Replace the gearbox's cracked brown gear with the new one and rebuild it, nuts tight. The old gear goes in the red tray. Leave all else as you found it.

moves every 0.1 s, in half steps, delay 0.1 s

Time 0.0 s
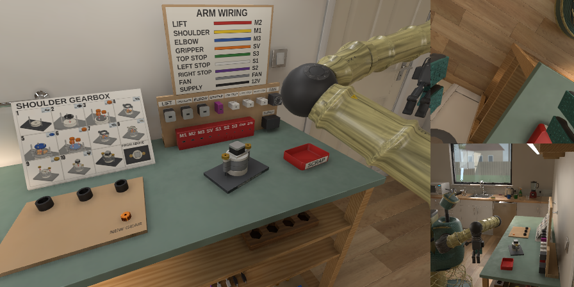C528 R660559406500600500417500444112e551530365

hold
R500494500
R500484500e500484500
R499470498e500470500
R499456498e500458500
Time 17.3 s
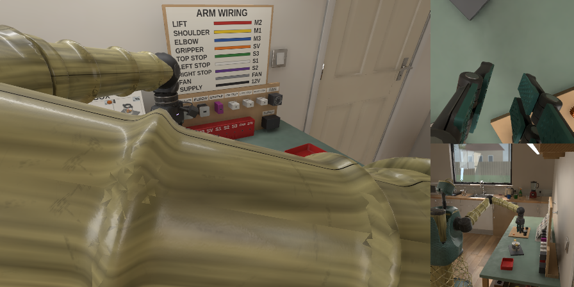C528 R472577387499600500450499413031e446506271

R611500517501574497500
R609500518499572498500
R604500517499568498500
R590500513501560497500
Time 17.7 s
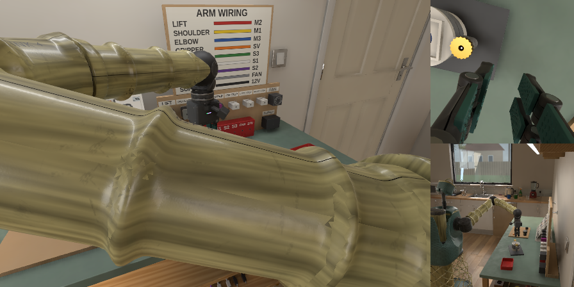C528 R495577391499600500412499452031e445509283

R563502508501542497500
R538506505499526498500
R518508503500512500500
R508510502
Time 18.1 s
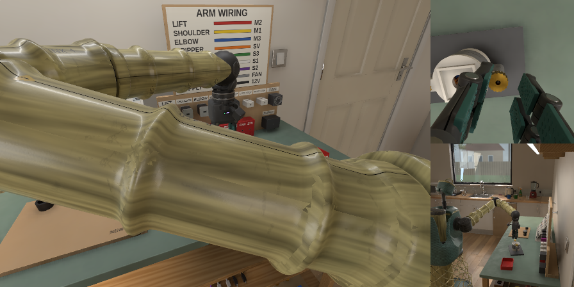C528 R505578392500600500404500474031e444511290

hold
hold
R499498498
hold
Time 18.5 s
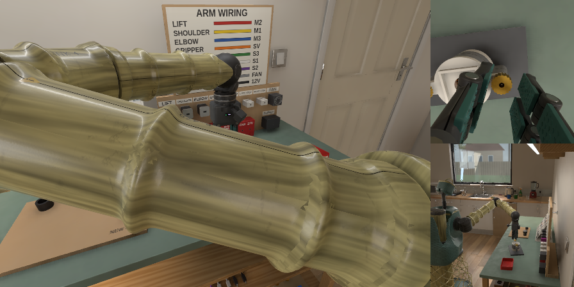C528 R505579392500600500404500473031e444511290

hold
hold
R500508500
R501516502
R503518501
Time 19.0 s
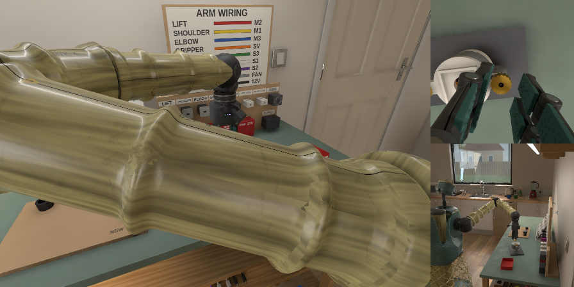C528 R505580392500600500404500473031e444512291

R503514501
R502510499
R500506500
hold
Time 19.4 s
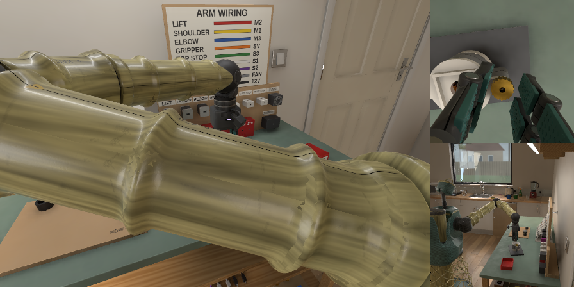C528 R505583392500600500404500473031e444513291

hold
R501500497500500500482
hold
hold
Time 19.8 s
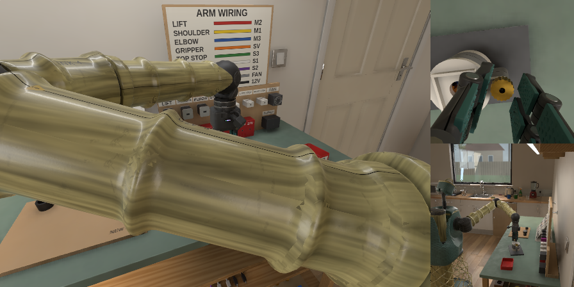C528 R505583393500600500404500473025e444513291

hold
hold
hold
R500498500500474500500
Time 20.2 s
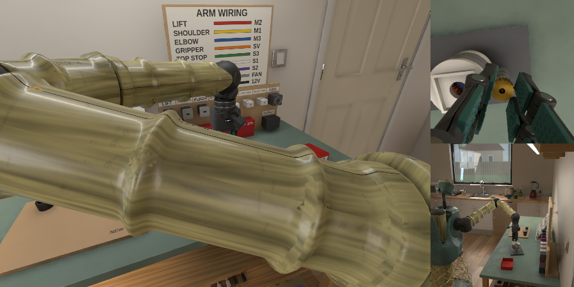C528 R505583393500600500404500473022e443514291

R500498500500446500500
R500498500500422500500
R499498498500404500500
R499498498500396500500
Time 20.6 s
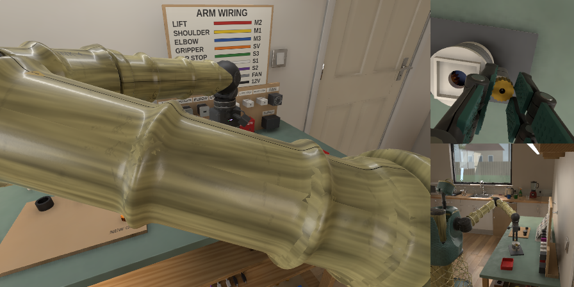C528 R505583393500600500425500434022e446507291

R499498498500396500500
R499500498498394501500
R499500498498394501500
R499500498498396501500
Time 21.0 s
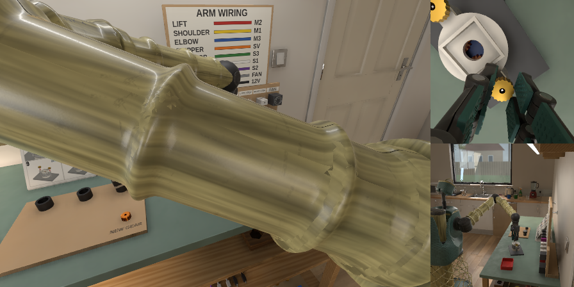C528 R506583393501600500484501401022e449498291

R499500498498396501500
R498500497498394501500
R498500497498390501500
R498500497498390501500
